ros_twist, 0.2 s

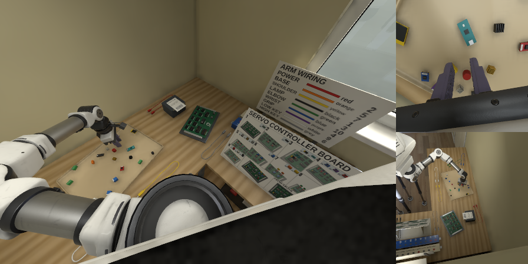R 702 301 72, 0 -1 -100, -100 -9 0, 26. Base. Head -15 55. Camera 240 -19 687, 56 -15 -82, -26 -97 0

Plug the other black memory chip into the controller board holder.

twist: {linear: {x: -0.028, y: 0.271, z: 0.002}, angular: {x: 0.03, y: -0.01, z: -0.39}}
gripper: {position: 0.026}
cmd_vel: {linear: {x: 0.000, y: 0.000}, angular: {z: 0.00}}
head: {pan: 0.00, tilt: 0.00}
